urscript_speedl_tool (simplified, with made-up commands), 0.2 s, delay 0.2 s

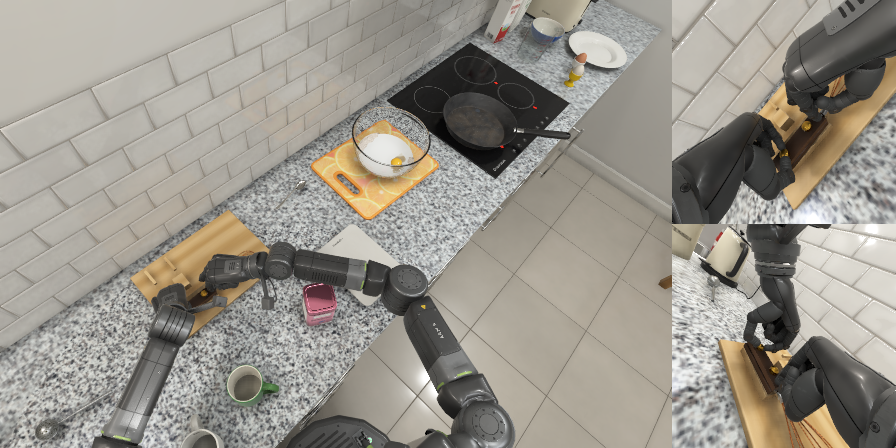R -230 988 386, -46 89 -3, -89 -46 -5, 0, tips 21 44 80, 18 44 123, 6 43 74, -10 40 66, -22 39 60. L -286 999 330, 0 100 -1, 46 0 -89, 3, tips 18 -33 106, 18 -59 108, 6 -44 70, -10 -40 62, -22 -39 56. Base. Camera 1046, 8 85 52, 100 -10 0

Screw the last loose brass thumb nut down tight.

right: speedl(in_tool([0.000, 0.000, 0.000, 0.00, 0.00, 0.00]), a=5)
right: rq_move(255)
right: set_thumb([0.000, 0.000, 0.000])
right: set_index([0.000, 0.000, 0.000])
right: set_middle([0.000, 0.000, 0.000])
right: set_ring([0.000, 0.000, 0.000])
right: set_little([0.000, 0.000, 0.000])
left: speedl(in_tool([-0.001, -0.004, 0.001, 0.00, 0.01, 1.53]), a=5)
left: rq_move(255)
left: set_thumb([0.000, -0.005, -0.005])
left: set_index([0.000, 0.006, -0.004])
left: set_middle([0.000, -0.005, -0.005])
left: set_ring([0.000, -0.003, -0.005])
left: set_little([-0.001, 0.001, -0.008])
set_base([0.000, 0.000, 0.00])
